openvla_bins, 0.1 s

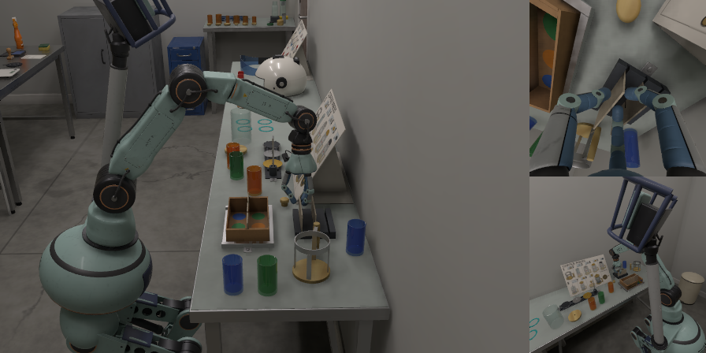R 111 71 1652, 1 96 29, 100 -1 0, 24, tips 0 -20 146, 17 10 146, -17 10 147. Base. Camera 878, -1 -89 -45

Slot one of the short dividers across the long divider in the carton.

127 128 128 128 128 128 45 128 128 128 128 128 128 128 128 128 128 128 128
